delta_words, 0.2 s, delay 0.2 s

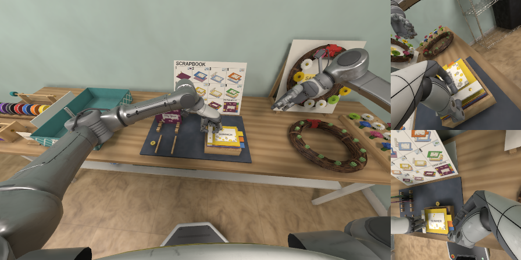R 328 333 430, -83 35 -43, 5 82 57, 4, tips 16 36 134, 17 66 135, 7 47 80, -11 44 71. L 70 477 412, 1 100 -5, -100 2 9, 7, tips 17 -34 122, 19 -66 124, 7 -48 68, -11 -46 60. Base. Head -3 48. Camera 568, 0 75 67, 100 0 0

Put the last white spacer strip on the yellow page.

R right 0 close 1t500500500i500500500m500500500r500500499 L down 10 close 7t501491497i501507497m500500500r500500500 B500500500
